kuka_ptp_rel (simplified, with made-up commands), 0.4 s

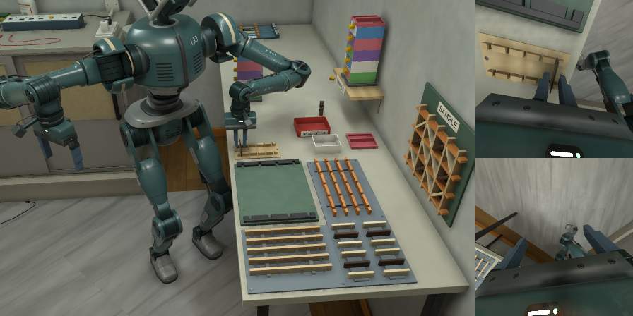R joints 108 90 -86 104 -85 110 -101, 343 -488 246, 0 0 -100, -90 -43 -1, 110. L joints 59 41 -78 130 67 -97 54, 309 121 42, 0 -1 -100, -51 -86 1, 19. Torso joints 365. Base. Camera 1427 -649 960, -67 45 -59, 57 82 -1

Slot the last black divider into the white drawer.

L: PTP_REL {A1 -0.58, A2 -0.08, A3 -0.58, A4 -0.44, A5 -0.98, A6 0.60, A7 -0.23}
